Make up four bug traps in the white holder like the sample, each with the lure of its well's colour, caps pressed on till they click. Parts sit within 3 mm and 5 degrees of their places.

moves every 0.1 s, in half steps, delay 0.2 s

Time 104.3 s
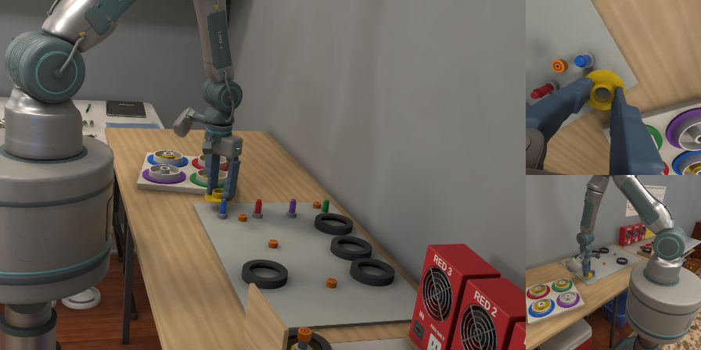C519 R484650654500600500417500555034e456498625

R423484575500514502500
R422494577500516502500
R422500579502518502500
R422500577502518502500
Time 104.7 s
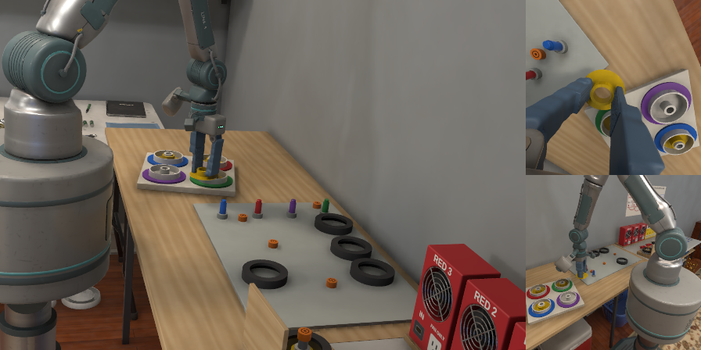C519 R470645668500600499423501563034e445494631

R422504577502516502500
R422510577502516502500
R430520567502514502500
R444528554502512502500
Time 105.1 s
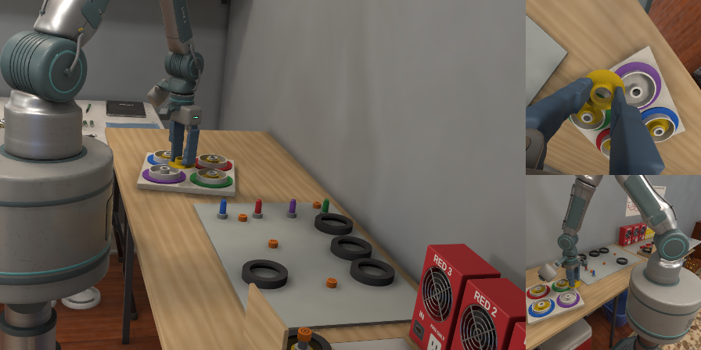C519 R453646686500600499432501573034e435495640

R468528531
R488524511502504502500
R500514500
hold
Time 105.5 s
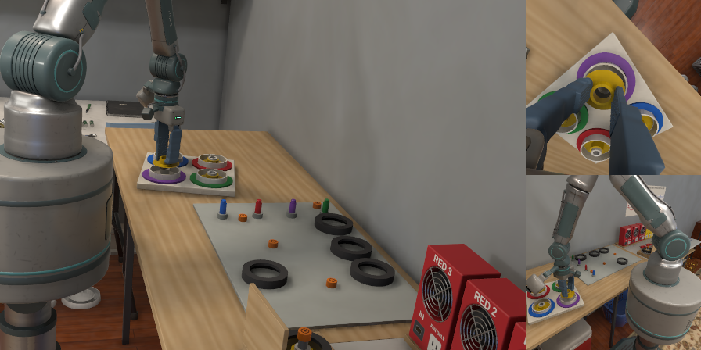C519 R447650692500600499435500576034e431500647

hold
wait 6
R497504495
R496506493
R496506493
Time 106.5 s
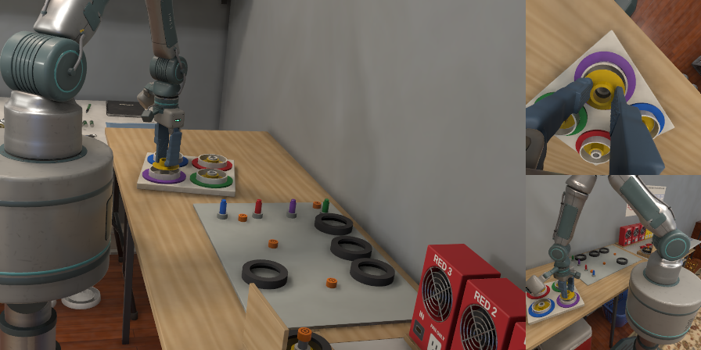C519 R447651692500600500435500576034e431500647

R499506494
R499508496
R499510496
R500510498
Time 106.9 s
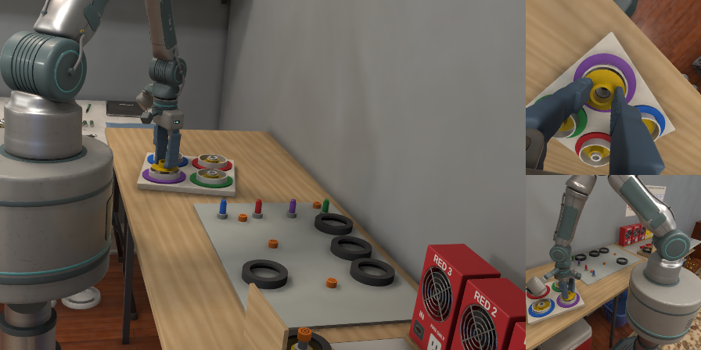C519 R447653691500600500435500576034e432501648

R500508498
hold
R499502496
hold
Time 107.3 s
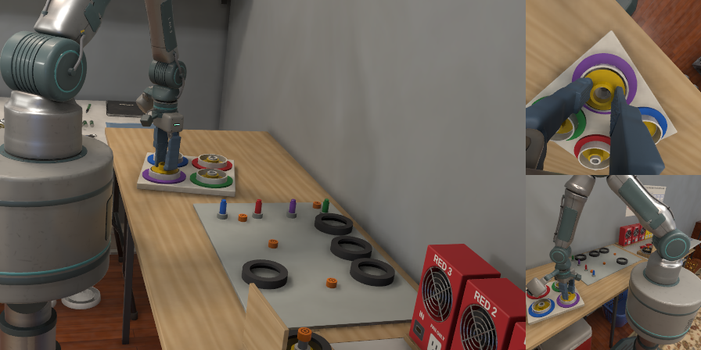C519 R447654691500600500435500576034e432502649

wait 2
R499506496
R499512496
R499514496
R500510498
R500506498
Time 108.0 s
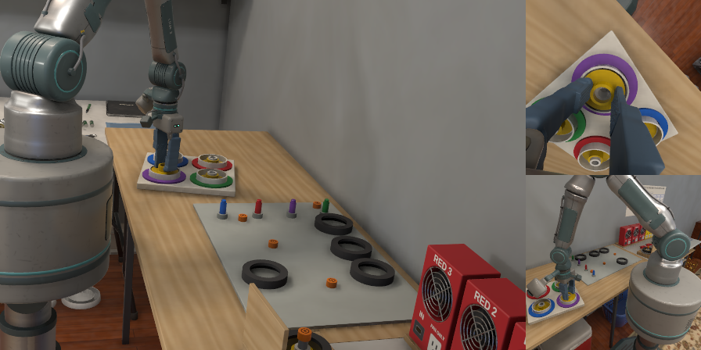C519 R447656691500600500435500576034e432503650

hold
hold
hold
R498500498500500500510
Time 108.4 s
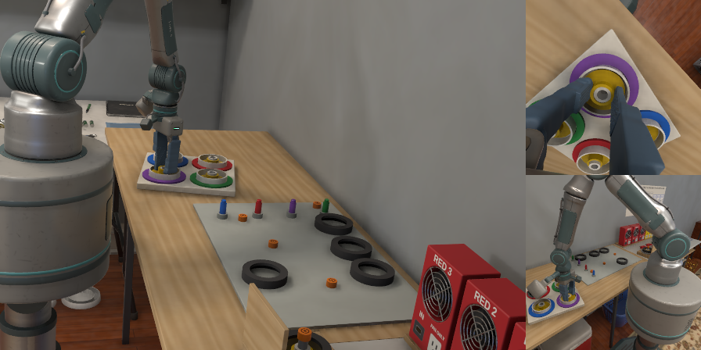C519 R447656691500600500435500576034e433504650

R496500501500500500504
R496500501
hold
hold
hold
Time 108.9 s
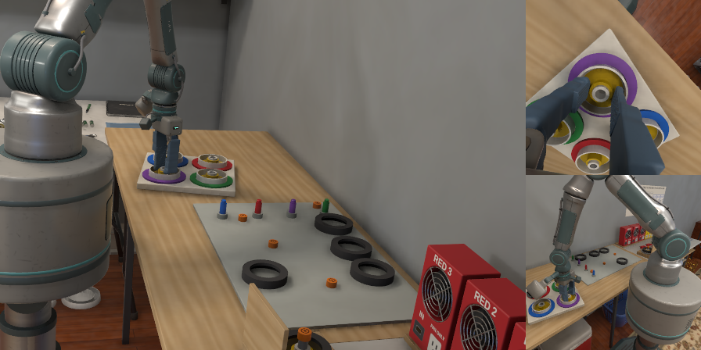C519 R446656692500600500435500576038e432504650

hold
R499478496
R499454496
R499440494
R503446487500500500491
R521456461
R537464429
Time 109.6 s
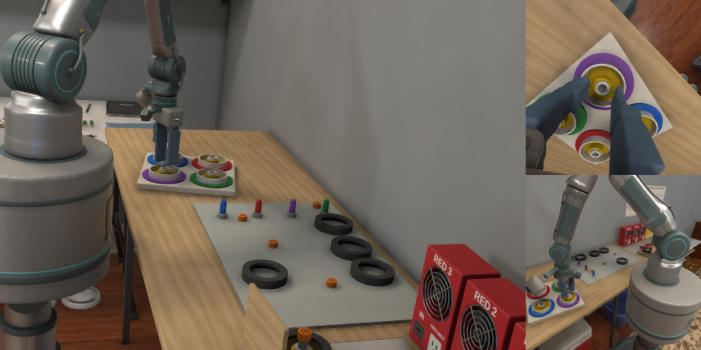C519 R446646691500600500435500576038e430497644

R550478404
R554490395
R558500392
R557502390
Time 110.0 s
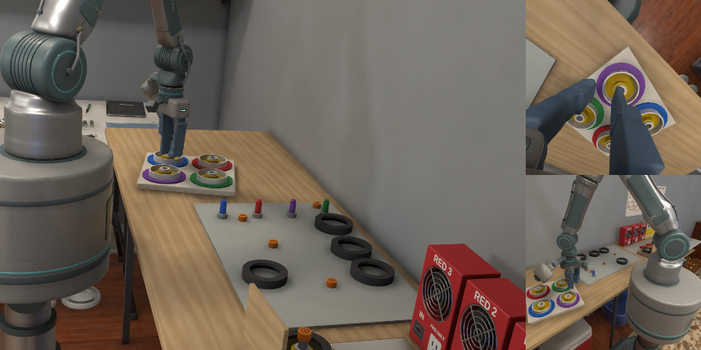C519 R455641675500600500435500576029e434490633

R557502390
R557502390
R557502390
R557502390
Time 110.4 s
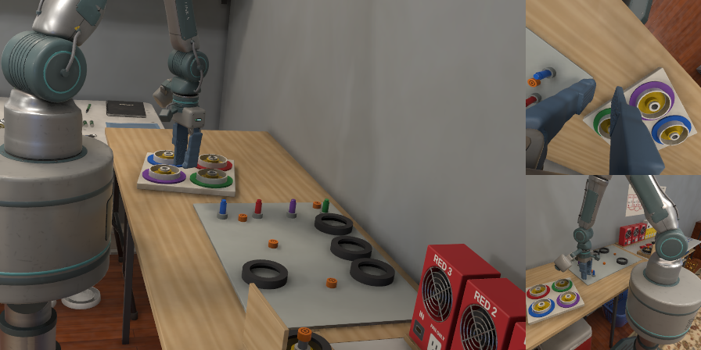C519 R465641657500600500435499576029e443488622

R559504390
R559504388
R557504388
R557502390
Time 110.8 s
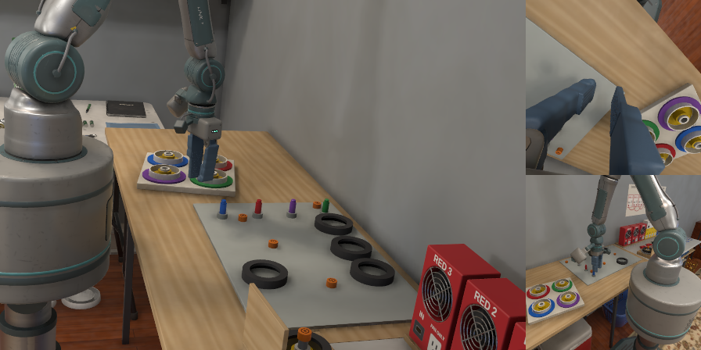C519 R477641636500600501437499577029e451487610

R557502390
R559504390
R557504388
R559504390
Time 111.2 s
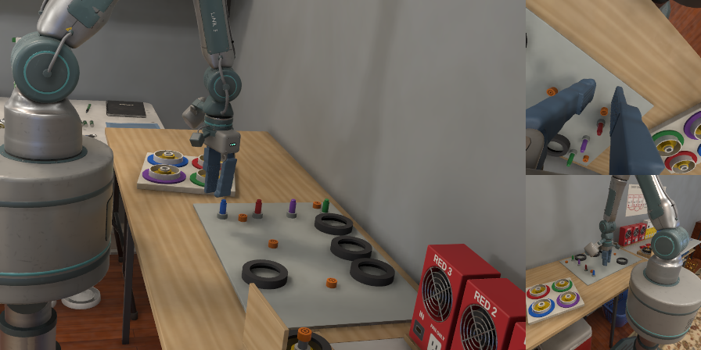C519 R490641612500600501437499578029e458488596

R557504390
R559508390
R557518390
R554530397
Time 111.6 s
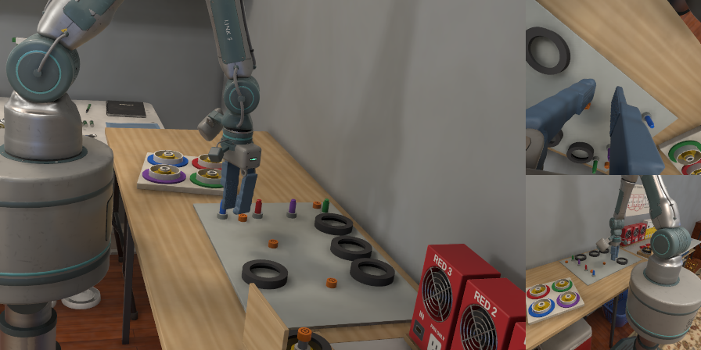C519 R501641591500600501436499576029e464491582

R540552425
R525566452
R510558480
R504538491
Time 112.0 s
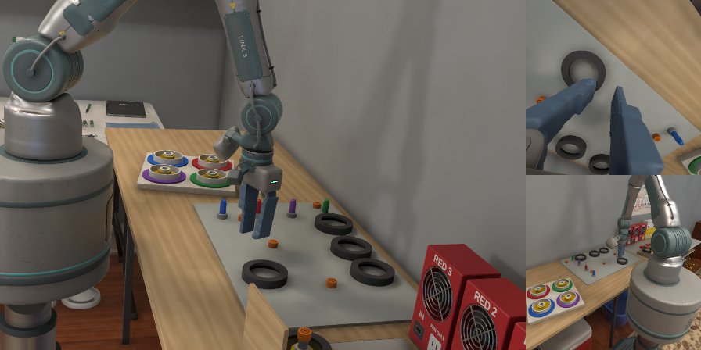C519 R509648576499600501435499576029e473499573

R499516496
R499508496
hold
hold
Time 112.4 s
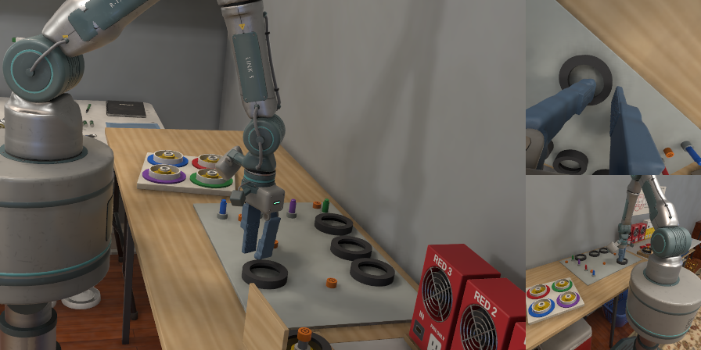C519 R510654575500600500435500576029e476503572

hold
R500512498
R500522498
R500530498
R499530496
